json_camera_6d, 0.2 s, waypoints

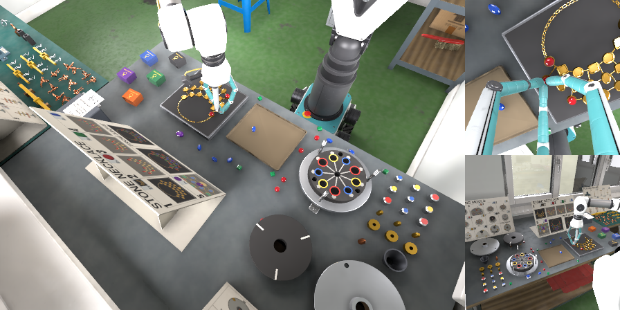R -34 -148 785, 7 46 89, 10 -89 45, 3, tips 0 -4 199, 9 8 200, -5 4 199. Base. Camera 668, -7 -46 -88
{"arm": {"position": [-0.034, -0.148, 0.785], "rotation": [-0.992, -0.063, 0.106, 0.105, -0.887, 0.449], "gripper": 0.003, "thumb": [0.000, -0.004, 0.199], "index": [0.009, 0.008, 0.200], "middle": [-0.005, 0.004, 0.199]}, "base": [0.000, 0.000, 0.000]}

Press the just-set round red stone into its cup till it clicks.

{"arm": {"position": [-0.006, -0.110, 0.759], "rotation": [-0.989, -0.083, 0.126, 0.131, -0.884, 0.450], "gripper": 0.036, "thumb": [0.000, -0.025, 0.199], "index": [0.023, 0.013, 0.199], "middle": [-0.022, 0.013, 0.199]}, "base": [0.000, 0.000, 0.000]}
